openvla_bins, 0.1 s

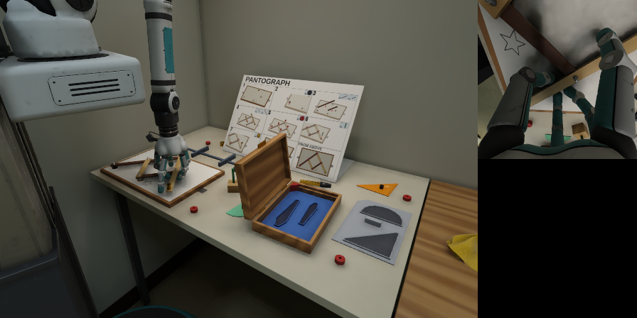R -218 56 944, 2 90 43, 100 -4 3, 24, tips 0 -21 145, 91 -29 144, 11 16 145, -11 16 145, -90 -29 145. Base. Camera 1266, -2 -90 -43

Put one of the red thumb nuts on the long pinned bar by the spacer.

128 124 126 128 128 128 45 128 128 128 130 128 126 128 128 128 128 128 128 127 128 128 128 128 128
